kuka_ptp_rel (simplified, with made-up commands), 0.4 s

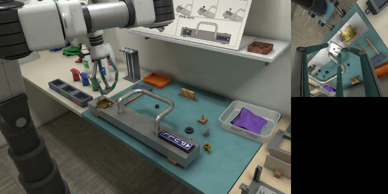R joints 88 21 -105 123 82 -87 89, 410 0 172, -1 -15 -99, 97 23 -4, 35, tips 0 -49 199, 10 5 199, -11 5 200. Torso joints 453. Base. Camera -146 -763 672, 61 59 -52, 66 -75 -8

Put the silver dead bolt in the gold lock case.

PTP_REL {A1 -5.38, A2 -5.89, A3 -3.35, A4 -6.53, A5 -5.12, A6 2.15, A7 10.32}
GRIP(20.5)
